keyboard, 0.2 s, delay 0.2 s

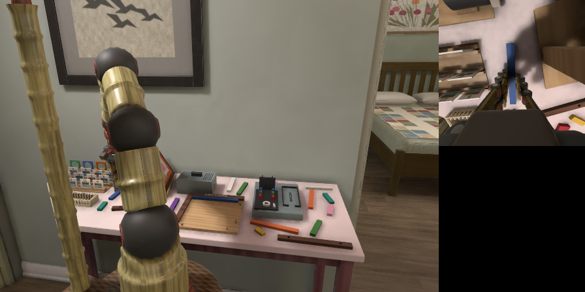R -418 574 1140, 0 100 -1, 96 0 -27, 17. Base. Camera 596, 0 33 94, 100 1 0

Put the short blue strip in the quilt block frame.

> r21 q1 x6
